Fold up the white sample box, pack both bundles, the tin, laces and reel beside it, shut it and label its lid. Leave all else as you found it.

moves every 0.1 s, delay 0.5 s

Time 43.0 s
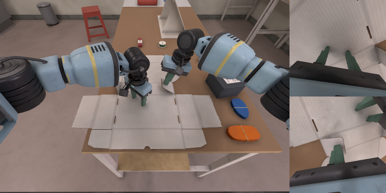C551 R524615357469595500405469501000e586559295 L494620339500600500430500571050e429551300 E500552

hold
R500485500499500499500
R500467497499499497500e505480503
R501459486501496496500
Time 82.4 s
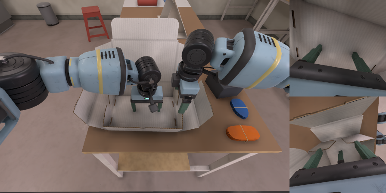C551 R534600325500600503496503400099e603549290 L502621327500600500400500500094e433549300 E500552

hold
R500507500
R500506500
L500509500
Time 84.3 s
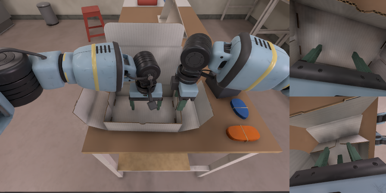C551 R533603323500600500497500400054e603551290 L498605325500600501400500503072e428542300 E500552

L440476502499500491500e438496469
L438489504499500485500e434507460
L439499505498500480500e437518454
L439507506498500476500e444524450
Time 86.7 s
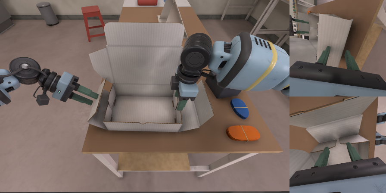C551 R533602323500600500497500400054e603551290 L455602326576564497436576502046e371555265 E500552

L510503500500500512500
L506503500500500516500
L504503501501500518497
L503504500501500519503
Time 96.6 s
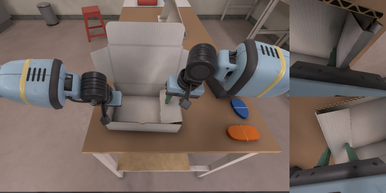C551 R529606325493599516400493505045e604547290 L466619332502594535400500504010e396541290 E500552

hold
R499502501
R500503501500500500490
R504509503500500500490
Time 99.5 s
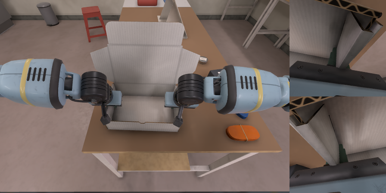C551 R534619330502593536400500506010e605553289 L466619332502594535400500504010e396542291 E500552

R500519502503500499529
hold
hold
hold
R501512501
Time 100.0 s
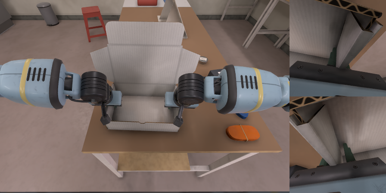C551 R533620330501594535400499505048e605553288 L466619332502594535400500504010e396542291 E500552

R501499499
R501485496e503490500
R500471494502500499500e502482501 L500507501
R500458491497500500500e505475500
R499447485491500500500
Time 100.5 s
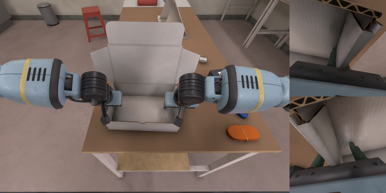C551 R533619329501594535400499505070e605553288 L466619332502594535400500504010e396541290 E500552

R507449480488506502500
R523463478488517503500
R537481479490526504500
R544495481493532505500e533497474
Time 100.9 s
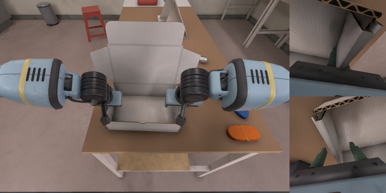C551 R534605325502595532400500505070e607546288 L466619332502594535400500504010e396541290 E500552

R547503483495535504500
R548506484496535504500
R547506484496535504500
R547506484496535504500
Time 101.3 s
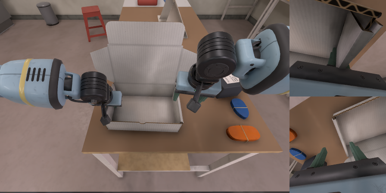C551 R542592317503598519404498527070e614539283 L466619332502594535400500504010e396541290 E500552

R547506484496535503500
R548506484495535503500
R547506484496534504500
R547506484496534504500
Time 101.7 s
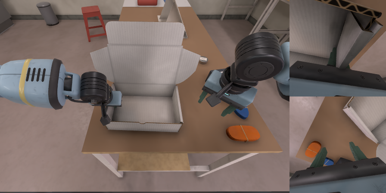C551 R565593309504599510436495577070e629540269 L466619332502593535400500504010e396541290 E500552

R537505487497527503500
R517502494498513501500
hold
hold
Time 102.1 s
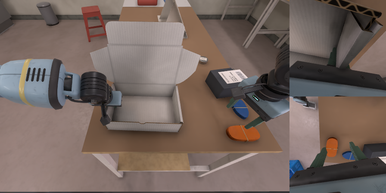C551 R583596302502600503477498597070e640542250 L466619332502593535400500504010e396541290 E500552

R500501501
R502509502500500500512
R503524503
R503534503500499500500e499504502
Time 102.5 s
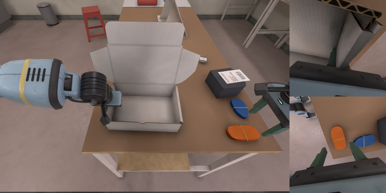C551 R593597298500600499502501600070e644542241 L466619332502593535400500504010e396541290 E500552

R503535503
R502531503
R501528501
R500524501
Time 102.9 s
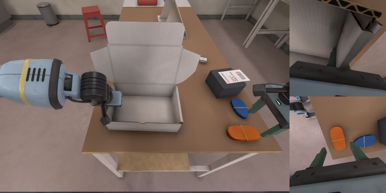C551 R593603299500600499502501600082e643543241 L466619332502593535400500504010e396541290 E500552

R500519501
R500512501
R500506500
hold
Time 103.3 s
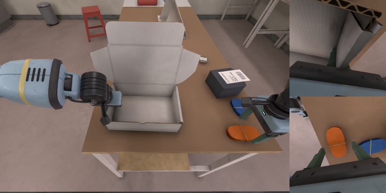C551 R594615299500600499501501600082e643545242 L466619332502593535400500504010e396541290 E500552

R500500501
hold
hold
R500500501500500500460
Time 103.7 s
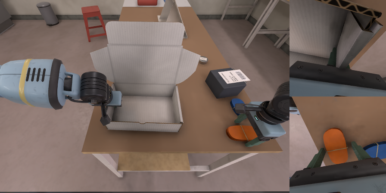C551 R594621299500600499501501600082e643547243 L466619332502593535400500504010e396541290 E500552

R500500501500500500460
R500500500500500500460
R500501500500500500460
R500501501500500500460
R500501501500500500490
R500497501500500500490
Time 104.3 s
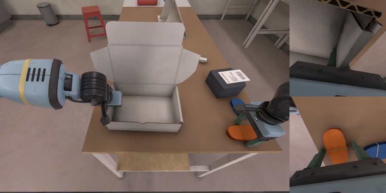C551 R594620300500600500501500600068e643547243 L466619332502593535400500504010e396541290 E500552

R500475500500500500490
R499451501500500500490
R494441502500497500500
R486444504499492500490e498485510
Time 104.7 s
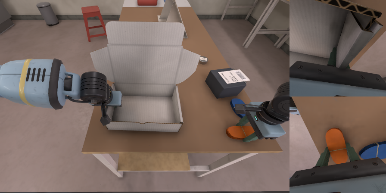C551 R594620300500600500501500600046e643547243 L466619332502593535400500504010e396541290 E500552

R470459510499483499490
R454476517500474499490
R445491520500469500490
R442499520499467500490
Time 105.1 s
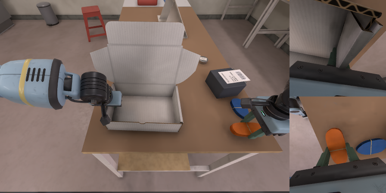C551 R593603300500600501499499600049e643543241 L466619332502593536400500504010e396541290 E500552

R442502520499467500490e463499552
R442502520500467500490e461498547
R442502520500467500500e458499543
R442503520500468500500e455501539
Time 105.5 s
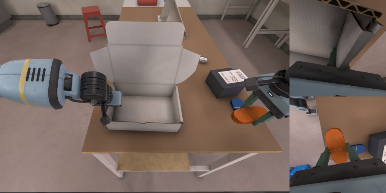C551 R579591305500600501471499596047e636540258 L466619332502593536400500504010e396541290 E500552

R443503521500468501500e452501535
R443502520501467501500e449501531
R442502520501467501500e447501527
R446502519501470500500e448500522
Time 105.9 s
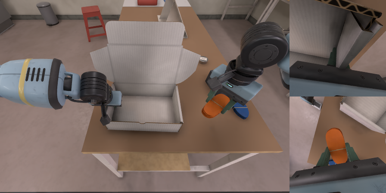C551 R554591313501600500428501570046e619539279 L466619332502593536400500504010e396541290 E500552

R467502512500481500500
R489500505
hold
hold
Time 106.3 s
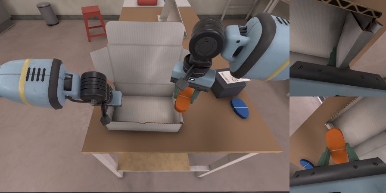C551 R529592322500600500404500527046e597540293 L466619332502593536400500504010e396541290 E500552

hold
hold
R500517502
R499534503
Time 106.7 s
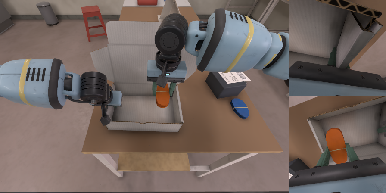C551 R517593326500600500400500505046e588540297 L466619332502593536400500504010e396541290 E500552

R500541503
R500539504
R500535503e498515499
R500530503
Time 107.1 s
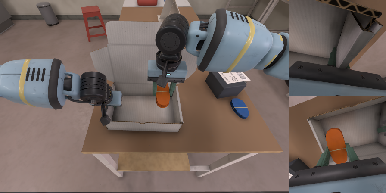C551 R517597326500600500400500505046e588541297 L466619332502593536400500504010e396541290 E500552

R500523503
R500518502
R500509502
hold
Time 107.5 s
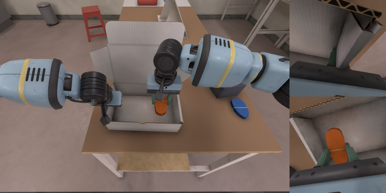C551 R517613327500600500400500505046e587550296 L466619332502593536400500504010e396541290 E500552

hold
hold
hold
R500501501500500500524
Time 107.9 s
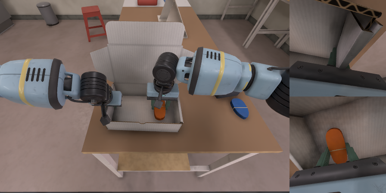C551 R517619328500600500400500505046e586554296 L466619332502593536400500504010e396541290 E500552

hold
hold
hold
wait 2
R500489499
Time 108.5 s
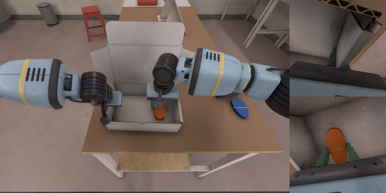C551 R517620328500600500400500505069e586554296 L466619332502593536400500504010e396541290 E500552

R500471498
R501453498e506474501
R504442497500500500500e506469501
R517446498e517472496
R539466499e534482488
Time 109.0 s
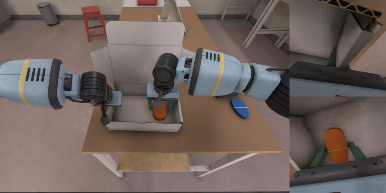C551 R517618328500600500400500505070e587553296 L466619332502593536400500504010e396541290 E500552

R556485501499499500500e545492481
R564498502e549499475
R566503502500499500500e548502471
R566506502e545503468
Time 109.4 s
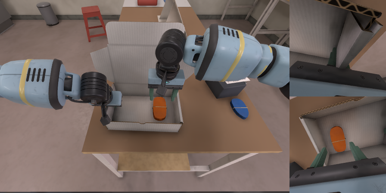C551 R522594326500600501400500505070e591542296 L466619332502593536400500504010e397541290 E500552

R566506502500499499500e539503468
R566506503500498499500e535502467
R567506503e532501466
R567505503e527501468
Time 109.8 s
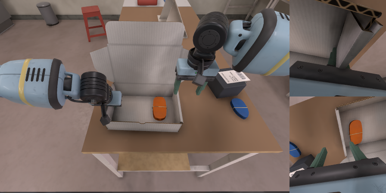C551 R550592327499600500400499504070e612540285 L466619332502593536400500504010e396541290 E500552

R567505502500499500500e524501468
R566506502e519502472
R551505502e513501479
R524502501
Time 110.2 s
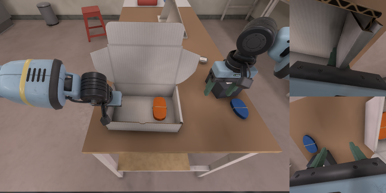C551 R575595327500600501400500502070e628541270 L466619332502593536400500504010e396542290 E500552

hold
R499500501
hold
R501509502499500499510
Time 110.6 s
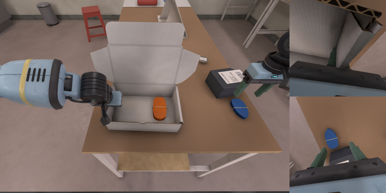C551 R602597328499600500400499501070e636542258 L466619332502593536400500504010e396542290 E500552

R503524502
R503534502
R503535502
R502531502
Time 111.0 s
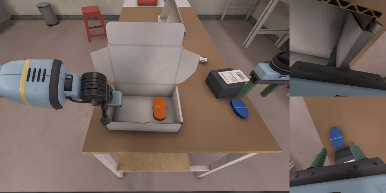C551 R603597328500600500400500501070e636542258 L466619332502593536400500504010e396542290 E500552

R501528501
R500524501
R500519501e499504501
R500512501e499501502
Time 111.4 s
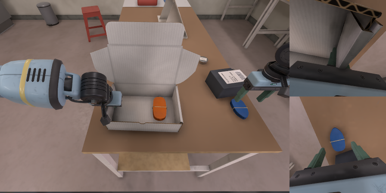C551 R605611328500600499400500501080e636546259 L466619332502593536400500504010e396542290 E500552

R500505501e500499500
hold
hold
hold
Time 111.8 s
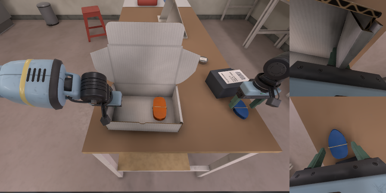C551 R605620328500600500400500501080e635549259 L466619332502593536400500504010e396541290 E500552

R500501500500500500460
R500501500500500500460
R500500501500500500460
R500500501
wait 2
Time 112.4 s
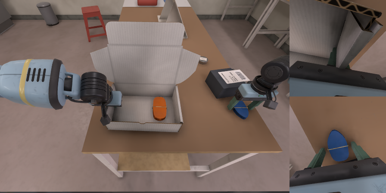C551 R605621328500600500400500501080e635549260 L466619332502593536400500504010e396541290 E500552

R500501500500500500460
R500501500500500500460
R500501501500500500490
R500501501500500500490
R500486501500500500490
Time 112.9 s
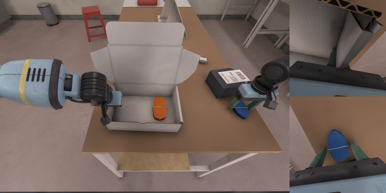C551 R605621328500600500400500501060e635549260 L466619332502593536400500504010e396541290 E500552

R500459501499500500490
R496440500500500500490
R488438497500500500490
R473451493499500500490e497483506
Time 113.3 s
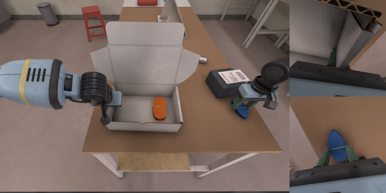C551 R605620328500600500400500500045e635549259 L466619332502593536400500504010e396541290 E500552

R455470489e493488512
R441486487499501500500e488494519
R436497488e483499525
R435501492500501500500e477501530
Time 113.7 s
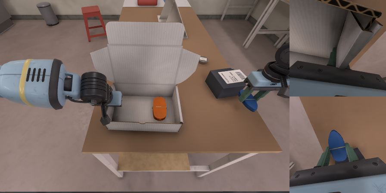C551 R602599328500600500400500501044e636543258 L466619332502593536400500504010e396542290 E500552

R435502497e470500535
R435503501500501501500e466501536
R435504504e461501536
R435503507500501501500e454500536
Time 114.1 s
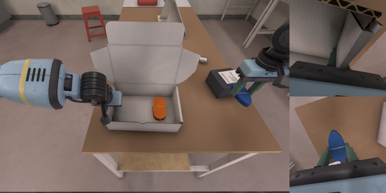C551 R576590322501600500400501502044e631539266 L466619332502593536400500504010e396541290 E500552

R434503508500501500500e451500533
R435504508500501500500e447501530
R435504508500501501500e446502525
R450503506e456501517
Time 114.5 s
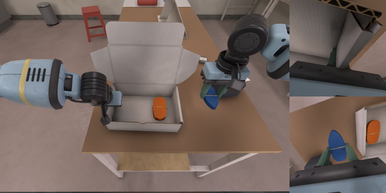C551 R551591322501600500400501503044e616540281 L466619332502593536400500504010e396541290 E500552

R476501503
hold
R501501501
hold
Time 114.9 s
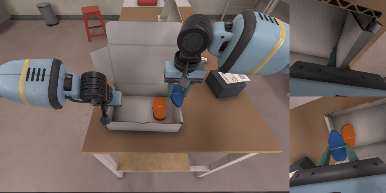C551 R520593326501600499400501505044e593540295 L466619332502593536400500504010e396541290 E500552

R500511502
R501529503
R502541504
R501541504500501500500
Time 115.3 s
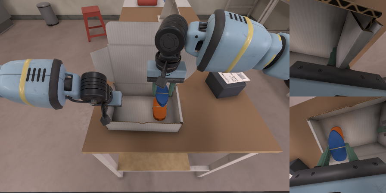C551 R517593326500600500400500505044e588540297 L466619332502593536400500504010e396541290 E500552

R500534504
R500526503
R500516502
hold
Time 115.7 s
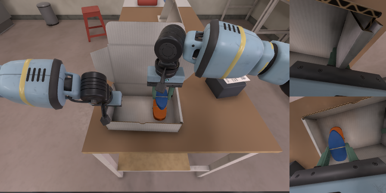C551 R517606327500600499400500505044e588546296 L466619332502593536400500504010e396541290 E500552

R500501501
hold
hold
R500500501500500500524
